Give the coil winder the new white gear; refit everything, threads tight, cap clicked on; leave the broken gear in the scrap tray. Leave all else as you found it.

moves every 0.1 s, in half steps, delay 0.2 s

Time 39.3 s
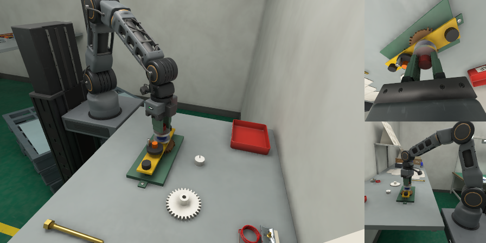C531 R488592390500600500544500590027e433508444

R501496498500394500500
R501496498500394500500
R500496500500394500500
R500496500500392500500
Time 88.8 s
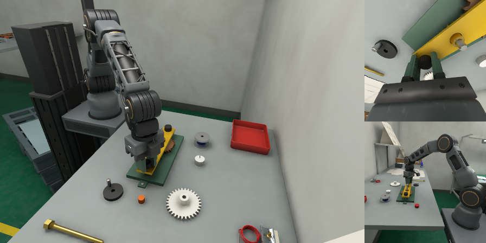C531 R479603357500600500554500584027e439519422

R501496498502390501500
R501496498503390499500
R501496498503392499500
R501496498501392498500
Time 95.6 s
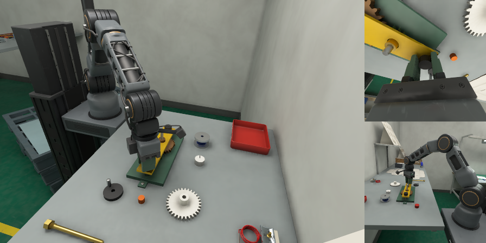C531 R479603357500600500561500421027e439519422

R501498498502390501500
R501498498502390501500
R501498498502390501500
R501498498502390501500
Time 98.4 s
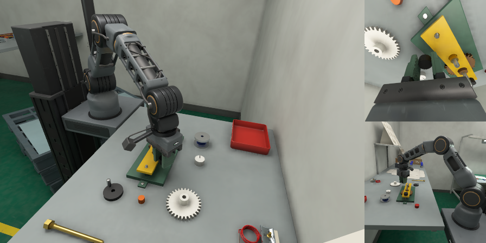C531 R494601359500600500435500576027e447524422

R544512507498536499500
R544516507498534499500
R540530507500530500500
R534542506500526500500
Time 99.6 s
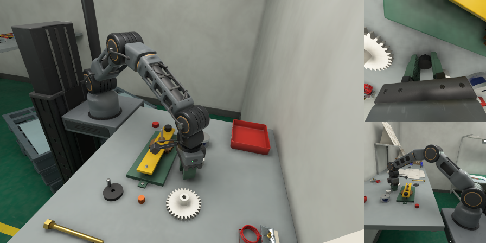C531 R510615362500600500473500596027e457534418

R500502500500500500511
R500500500
hold
hold
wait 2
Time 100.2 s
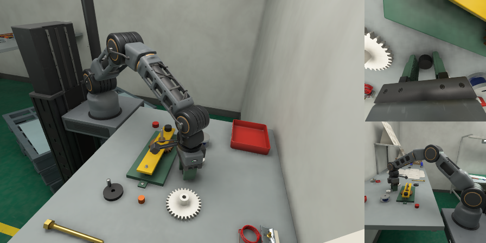C531 R510615362500600500473500596038e457534419

R500462500
R498426503500502500504
R491418520500512500500
R484434539500522500500
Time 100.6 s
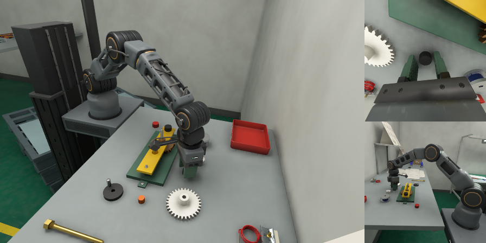C531 R510607362500600500473500596038e455531420

R479454555500530500500
R477470563500532500500
R476476565500534500500
R475476562500534500500
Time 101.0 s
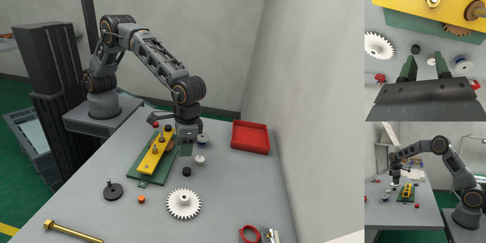C531 R506596373500600500493500600042e449520429

R474476564502534501500
R475476562502534501500
R477478563500534500500
R474484564500534500500
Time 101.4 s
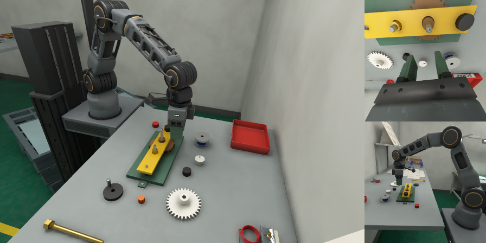C531 R500591387500600500520500598042e441512439

R474504564500534500500
R476526560500534500500
R481544552502528501500
R485554538502520501500
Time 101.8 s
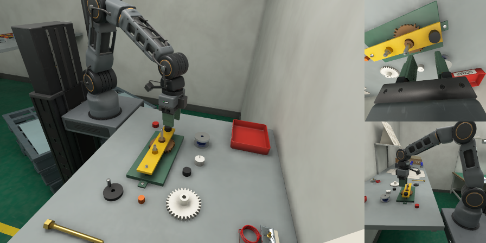C531 R495592401500600499545500589042e434507448

R492550521502510501500
R496538507500504500500
R500522500
hold
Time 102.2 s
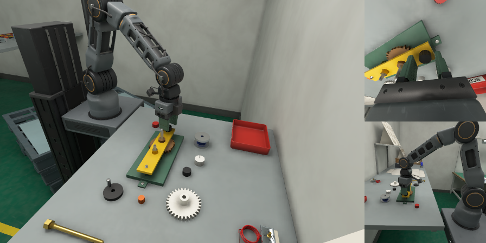C531 R493602406500600500554500584042e435507448

hold
hold
R497504501
R497508501500500500460
R499506502500500500460
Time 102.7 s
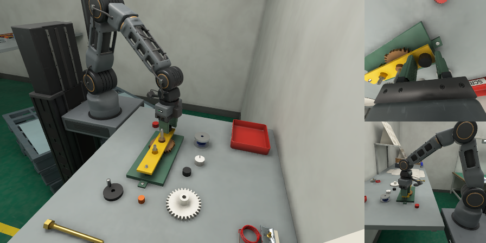C531 R493603406500600500554500584042e436507448

R500502500500500500460
hold
R500500500500500500462
hold
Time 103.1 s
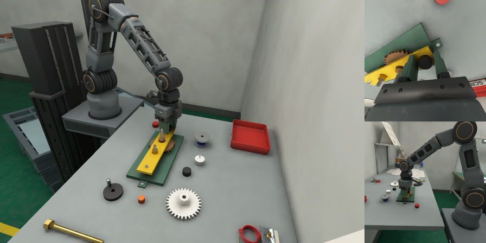C531 R493604406500600500554500584033e436507447

hold
hold
R500500500500492500500
R500500500502454501500
R500500500502412501500
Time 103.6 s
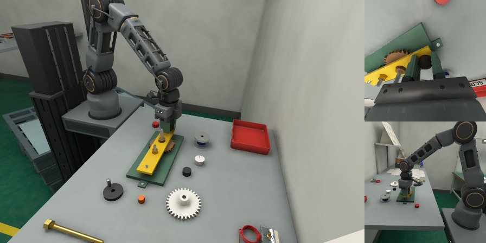C531 R493604406500600500553500585026e436507447

R500498500502396501500
R500498500502394501500
R500498500502392501500
R500498500502392501500
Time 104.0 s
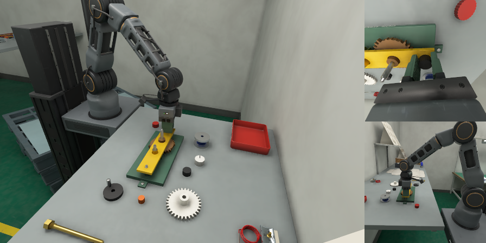C531 R493604406500600500492500600026e436507447

R499498502502392501500
R499498502502394501500
R499498502502394501500
R499496502502392501500
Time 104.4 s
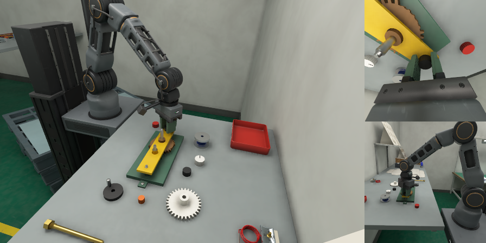C531 R493604406500600499422501562026e436507448

R499496502503392502500
R499496502503394502500
R499496502501394503500
R499496502501400503500
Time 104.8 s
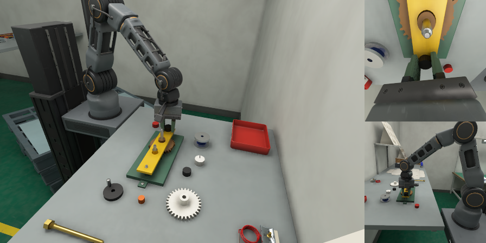C531 R493604406501600500401501485026e436507448

R499496502501438503500
R499496502501478503500
hold
hold
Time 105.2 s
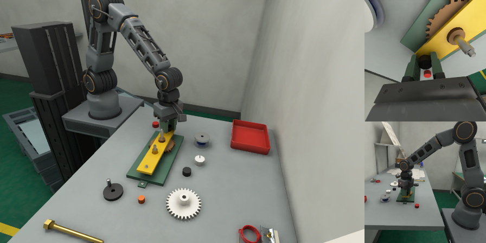C531 R493604406501600500424501435026e436507448

R499496502499502502510
R499496502499502502507
hold
hold
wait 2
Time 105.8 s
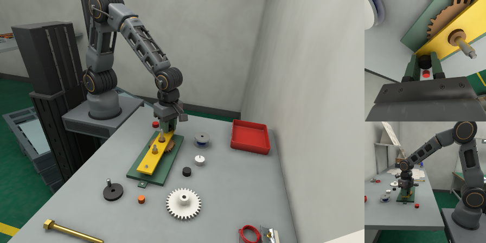C531 R493604406501600500426500433031e436507448

R499500497500508500500
R498500499500544500500
R500500500500582500500
R500500500500598500500
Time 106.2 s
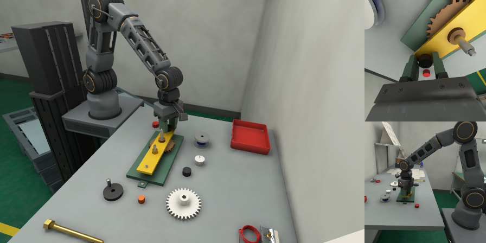C531 R492603406500600500421500439033e436507448

R500500500500602500500
R500500500500602500500
R500500500500602500500
R500500500499602502500
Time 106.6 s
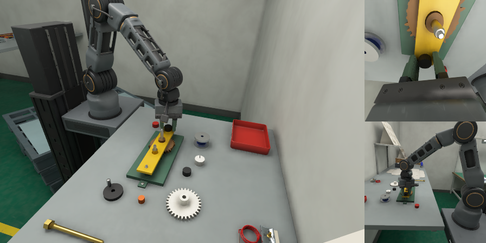C531 R492603406500600500400500508033e436507448

R500500500499602502500
R500502500500602500500
R500502500498602499500
R500500500498604499500
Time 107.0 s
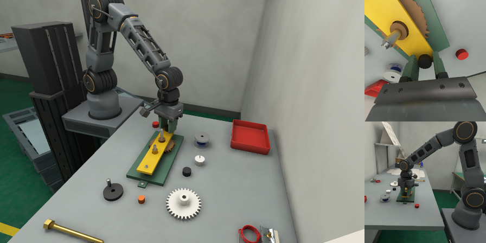C531 R492603406500600500435500576033e436507447

R500498500500602500500
R500500500500602500500
R500500500500602500500
R500500500500602500500
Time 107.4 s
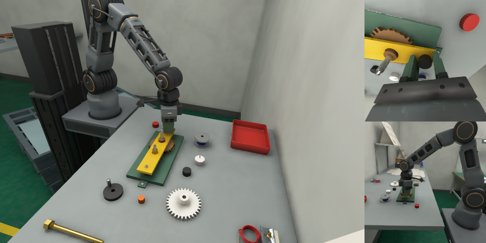C531 R492603406500600500507500600033e436507448

R500500500500602500500
R500500500500602500500
R500500500500602500500
R500500500500602500500
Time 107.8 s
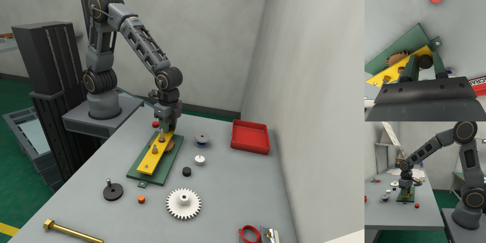C531 R492604406500600500575500566033e436507448

R500500500499602502500
R500500500499602502500
R500502500498602499500
R501502498498602499500
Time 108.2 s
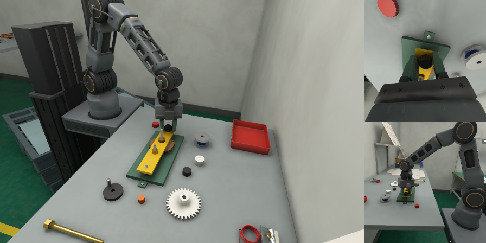C531 R492604406500600500600500494033e436507447

R500500500500604500500
R500500500500602500500
R500500500500602500500
R500500500500602500500
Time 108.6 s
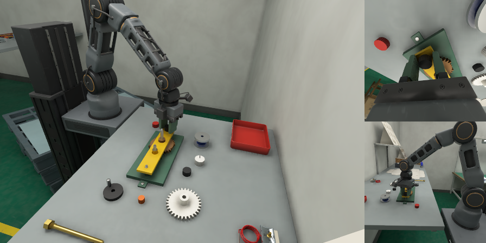C531 R493604406500600500567500426033e436507447

R500500500498602499500
R500500500497602501500
R500500500499594502500
R500500500500558500500
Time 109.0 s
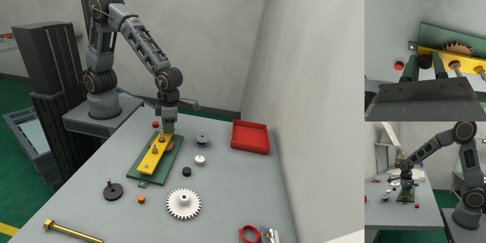C531 R493604406500600500505500400033e436507447

R500500500500522500500
R500500500500504500500
R500500500500498500467
R500500500
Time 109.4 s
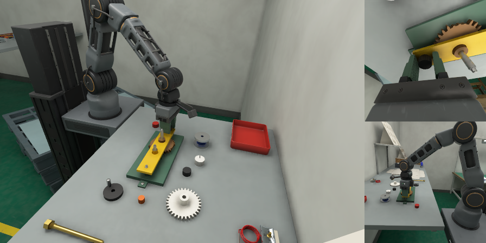C531 R492604406500600500460500408033e436507447

R500500500500500500500
hold
hold
hold
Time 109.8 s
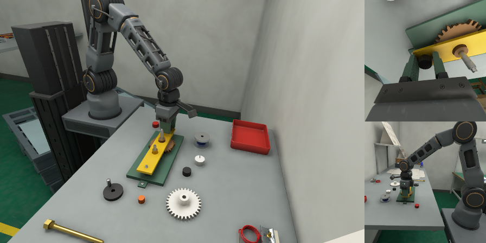C531 R493604406500600500460500408032e436507447

R500500500500492500500
R500498500500454500500
R500498500500412500500
R500498500500394500500
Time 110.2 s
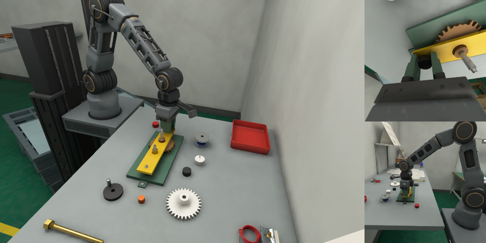C531 R493604406500600500467500406027e436507447

R500498500502392501500
R500498500502390501500
R500498500503390499500
R500498500503390499500
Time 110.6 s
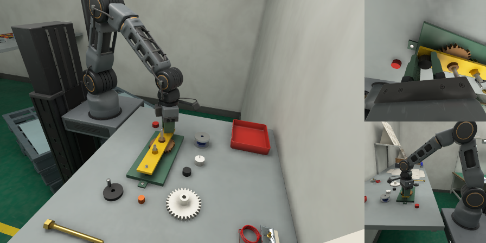C531 R493604406500600499544500410027e436507447

R500498500502390501500
R500498500502390501500
R500498500502392501500
R500498500502392501500
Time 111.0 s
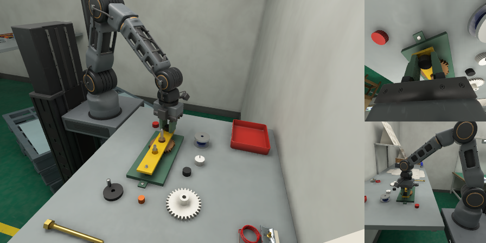C531 R493604406501600499596499473027e436507448

R500498500501390503500
R500498500501390503500
R500496500501390503500
R500496500502390501500
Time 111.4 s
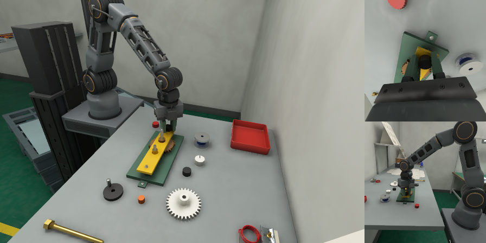C531 R493604406501600500585499552027e436507447

R500496500500390500500
R500496500500390500500
R500496500500392500500
R500496500500390500500
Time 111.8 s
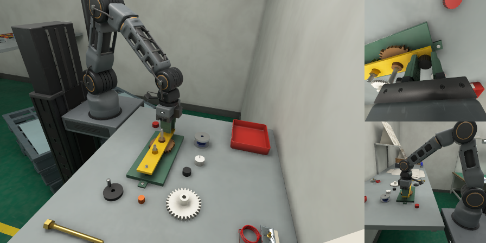C531 R493604406500600500518500598027e436507447

R500496500500390500500
R500496500502390501500
R500496500502392501500
R500496500502390501500
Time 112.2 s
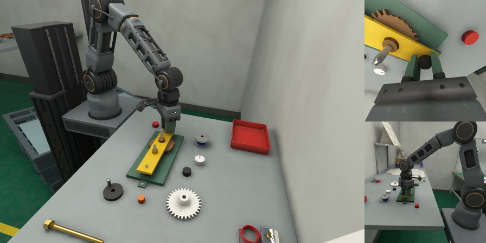C531 R493604406500600500440500580027e436507448

R500496500502390501500
R500496500502390501500
R500496500502390501500
R500496500502392501500
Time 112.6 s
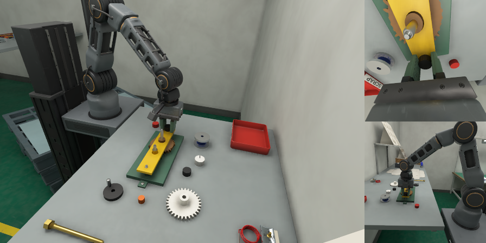C531 R493604406500600500400500508027e436507448

R500496500502398501500
R500496500500436500500
R500496500500478500500
hold
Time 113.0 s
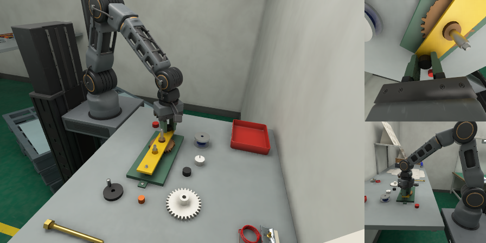C531 R493604406500600500422500437027e436507448

hold
R500496500500500500510
R500496500500500500507
hold
hold
